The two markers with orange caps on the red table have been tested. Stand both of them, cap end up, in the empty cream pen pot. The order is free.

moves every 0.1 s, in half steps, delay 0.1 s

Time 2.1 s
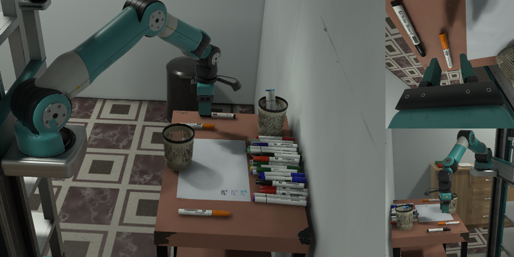C534 R521721602500600499495499400042e476625558

R528522513
R513508506
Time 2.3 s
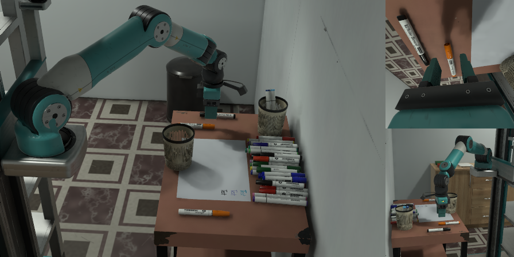C534 R523724603500600500495500400042e477628558

hold
hold
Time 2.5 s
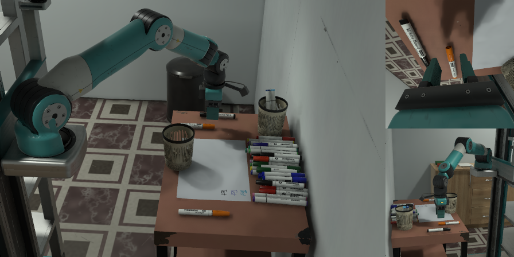C534 R524724604500600500495500400042e478630559

hold
R500492500
R500480500e500480500
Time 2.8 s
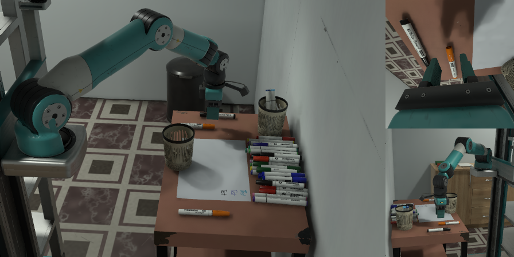C534 R524724604500600500495500400042e478630558

R500462500e500462500
R498452501e500452500
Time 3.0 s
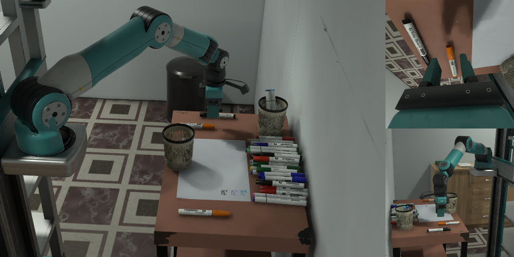C534 R524720604500600500495500400042e478626558

R500452500e500452500
R500460500e502458499
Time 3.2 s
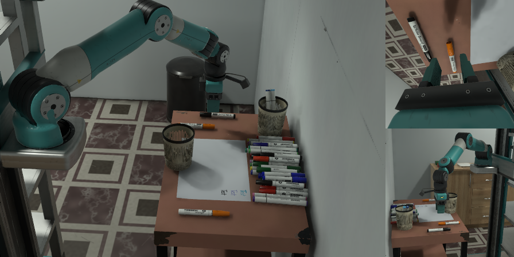C534 R524715604500600500495500400042e478621558

R500474500e502472499
hold
